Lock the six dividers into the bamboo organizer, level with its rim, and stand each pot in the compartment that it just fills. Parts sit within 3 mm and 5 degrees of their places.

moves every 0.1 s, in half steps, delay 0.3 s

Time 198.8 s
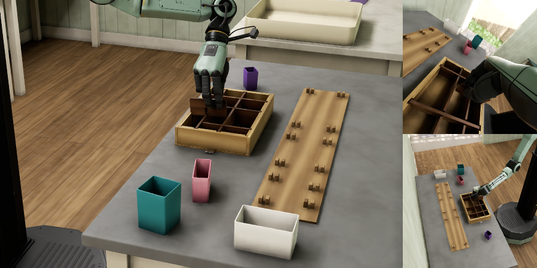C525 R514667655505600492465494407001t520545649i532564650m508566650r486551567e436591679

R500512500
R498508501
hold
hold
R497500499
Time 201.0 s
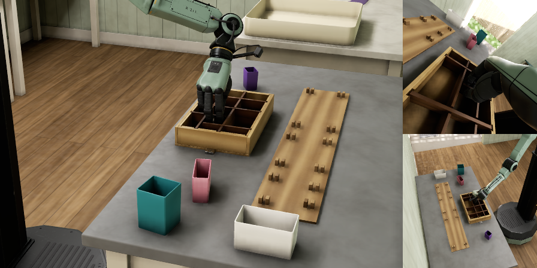C525 R515679655499600493465493407000t519545649i532564650m508566650r486551567e447584680

hold
R500502500t502510497i498494498m500497499
R500500500t501500500i500499500m500499500
Rt500499500i500501500m500501500
hold
Rt500500499i500501500m500501500
Rt500499500i500501500m500501500
Rt500496500i500506500m500505500r500500501
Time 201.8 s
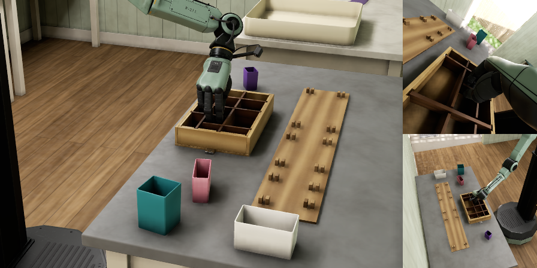C525 R515679655499600493465493407004t519543649i532565651m508567650r486551567e446584680

Rt500492500i499512500m500509500r500498506
Rt500494500i499509500m500507500r501497508
Rt500498500i499504500m500503500r501497508
R500498500i500499499m500499500r500499506
R500486500t500498500i500502499m500502500r500500504
R500472500t500494500i500506500m500506500r500500503
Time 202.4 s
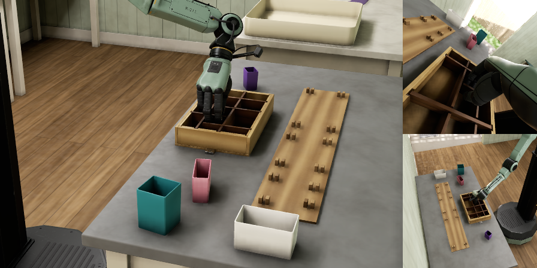C525 R515679655499600493465493407020t519536649i531576651m508576650r486549574e446584680

R502454496500498500500t500491500i500510500m500509500r500500502
R501444487500492500500t500489500i500511500m500511500
R507452467501482494500t500489500i500511500m500511500
R513468446502470489500t500489500i500511500m500511500
R516478430501462483500t500491500i500509500m500509500
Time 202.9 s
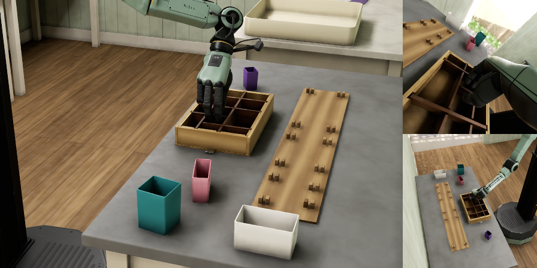C525 R515671654499600493467494406033t519530649i531582650m508582650r487548579e440589678

R520484420497456478500
R519488416492454474500
R516490415487454473500
R512492416481454474500
R507492416479454478500
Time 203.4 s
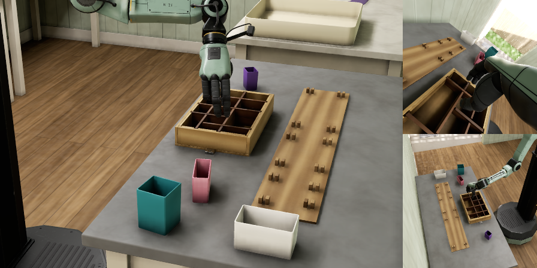C525 R520663637515599496498496400060t519517649i531596650m508596650r486548580e420599671

R503494417476456485500
R499496415471456493500
R496498421473458499500
R493500438479466504500
R490500449484472508500
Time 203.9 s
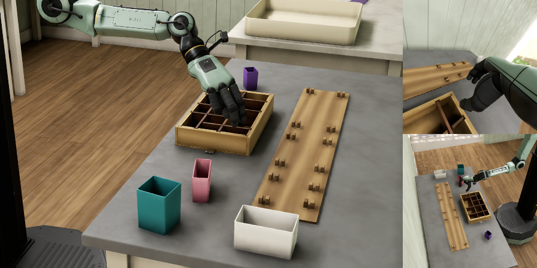C525 R523661614534594490539477411061t519517649i531596650m508596650r486548580e406603666

R490500452485474510500
R490498456489476512500
R489498462493478514500
R489498462494478513500
R488500463495476515500
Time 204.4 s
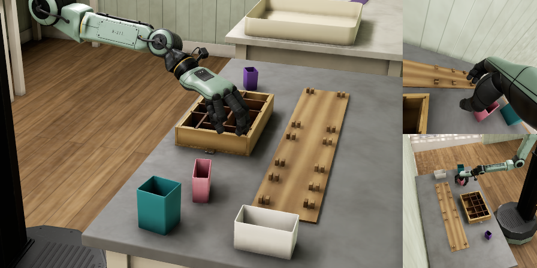C525 R521661598531594484566467432061t519517649i531596650m508596650r486548580e405603661

R485500462498474518500
R482500462500474519500
R481498460503472519500
R476502456505466523500
R474502453508462523500
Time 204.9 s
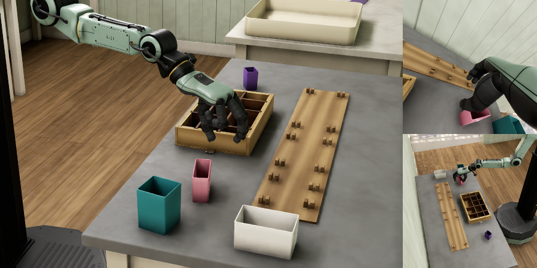C525 R517660587520597486584476451061t519517649i531596650m508596650r486548580e409601654

R471502452510460520500
R469504453511462517500
R476508463508470512500
R486510478504482507500
R492512491502492503500
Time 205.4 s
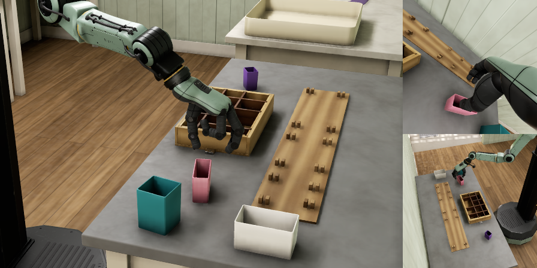C525 R509661576504600497598496482061t519517649i531596650m508596650r486548580e418593637

R498510497
R500506500
hold
R500502500
hold
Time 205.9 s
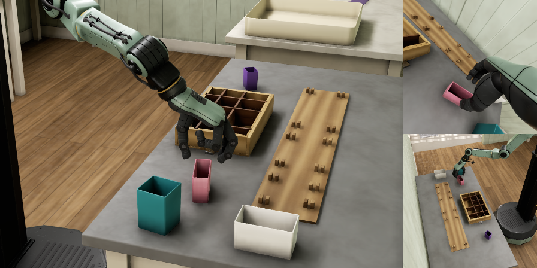C525 R506664571500600500600500494061t519517649i531596650m508596650r486548580e420590631

hold
R498520501499498498500t501505500i500499500m500499500
R498538501t501508500i500495500m500495500
R500542500
R502534499t500506500i500495500m500495500
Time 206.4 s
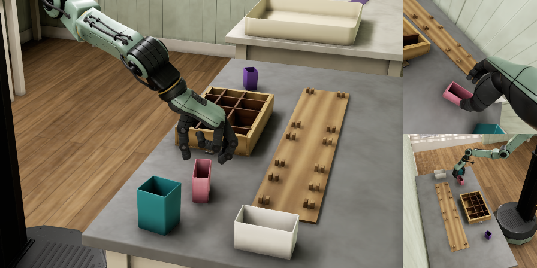C525 R506665571500600500600500494061t519517649i531596650m508596650r486548580e420590631

R500520500t500504500i500495500m500495500
Rt499504500i500495500m500495500
Rt500505500i500495500m500495500
Rt500505499i500495500m500495500
Rt500505499i500495500m500495500
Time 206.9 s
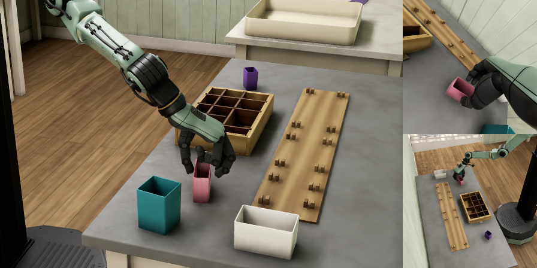C525 R506673571500600500600500495044t520526649i531589650m508589650r486548580e422588629

Rt500502500i500495500m500495500
Rt500504499i500499499m500499499
Rt501511498i499497499m500497499r500501497
Rt501518495i499494498m500494497r500500496
hold
Rt501516496i499491498m499492497r500500497
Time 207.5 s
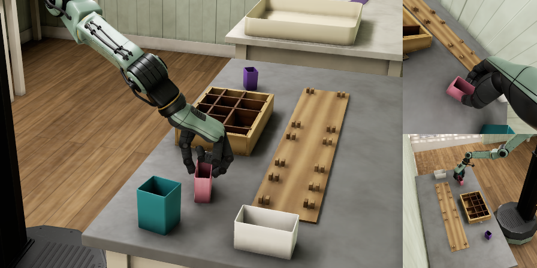C525 R506673571500600500600500495036t520529649i531584650m508584650r486548580e422588629

Rr500500497
R500496500r500500497
R500486500r500501497
R499472503m500492498r500501497
R501456516497502499500
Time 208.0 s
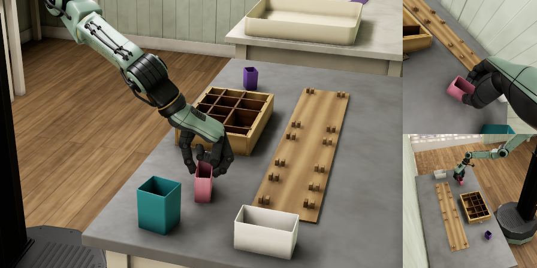C525 R506673572500600500600500495033t520532648i530584650m508584649r486549574e422588629

R501446528496502498500r500501497
R502448544494504494500
R507460562492506488500
R507470577489506483500r500501498
R506476589487506480500
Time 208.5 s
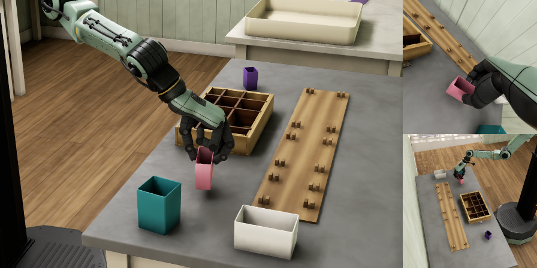C525 R507663575502600497600498493033t520532648i530584650m508584650r486550570e416594638

R504480600489508479500
R499486608495508482500
R496490610501508487500
R489496608508508497500
R485498605513508506500
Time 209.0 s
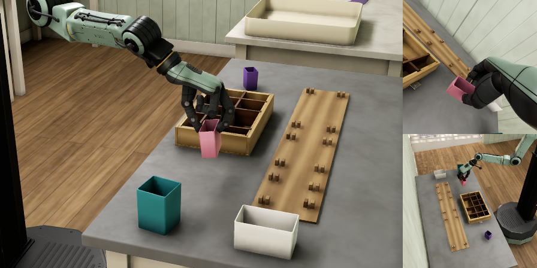C525 R509655599518597486597480487033t520532648i530584650m508584650r486551567e399604661

R481500603514508515500
R476502602516506521500
R475504593514506522500
R479506581509506518500
R484508560506506513500
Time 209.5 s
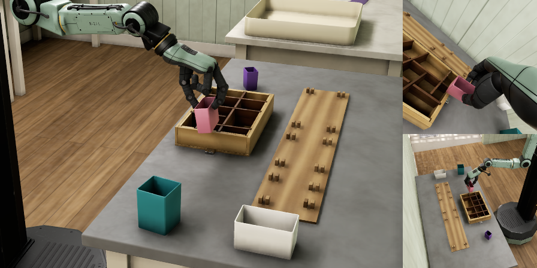C525 R504654628513599493596486478033t520532648i530584650m508584650r486551567e388605670

R490508540504504507500
R494510520503500505500
R498510508
R501508502
hold
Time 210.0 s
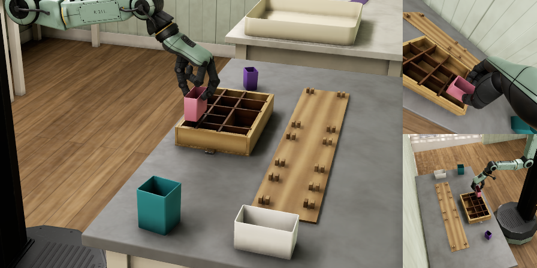C525 R499656646501600499596499472033t520532648i530584650m508584650r486551567e386605672

hold
hold
hold
R496502501499500498500
R494506502
R494510502501500497500
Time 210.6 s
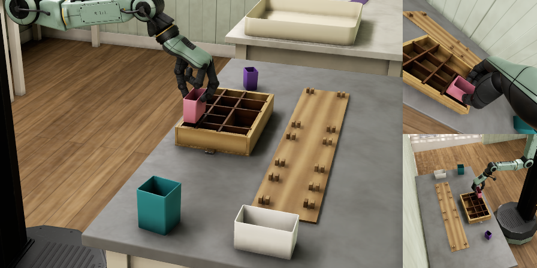C525 R499657646500600500596500473033t520532648i530584650m508584650r486551567e386605672

R496514501
R498516501
R500516500
R500520500
R500524500
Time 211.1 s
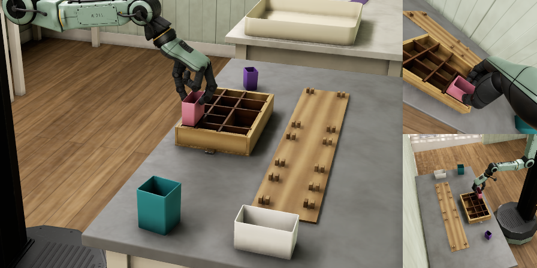C525 R498660647501600500596499473033t520532648i530584650m508584650r486551567e384605672

R500530500
R500534500
R500530500
R500524500
R500516500
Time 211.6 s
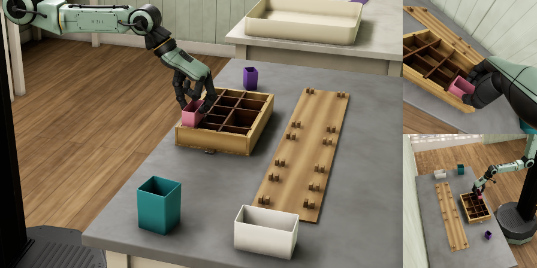C525 R498668647501600500596499473033t520532648i530584650m508584650r486551567e384605672

R500508500
R500502500
hold
R500500500
R500500500
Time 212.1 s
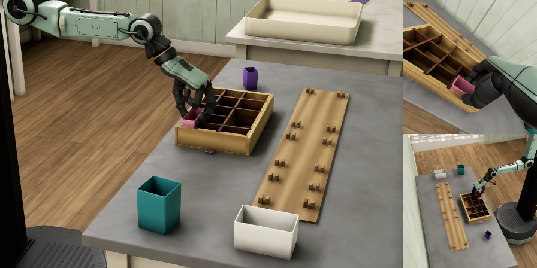C525 R498672647501600500596499473033t520532648i530584650m508584650r486551567e384605672

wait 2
R500502500t500508499i500496500m500496499
R500504500t500501500i500499500m500499500
R500500500t500499500i500501500m500501500
hold
Rt500499500i500501500m500501500
R500498500i500501500m500501500
Rt500495500i500505500m500505500r500500501
R500500500t500491500i500508500m500507500r500498506
Ri500506500m500505500r500499506
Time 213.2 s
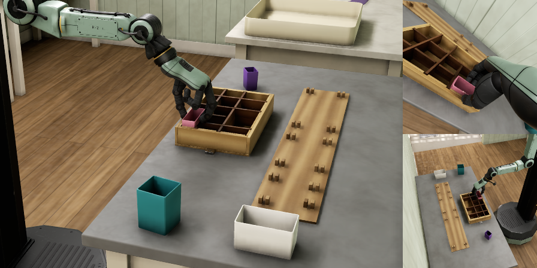C525 R498672647501600500596499473038t519529649i531586650m508586650r486551567e384605672

Rt500495500i500502500r500499506
R500498500i500499500r500499507
R500492500
R500484500r500499504
R500474500r500500502
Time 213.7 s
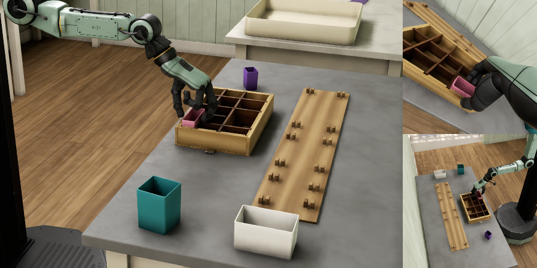C525 R498672647501600500596499473052t519521649i531592650m508592650r486549575e384605672

R500466500
R500468500
R500480500
R500492500
hold
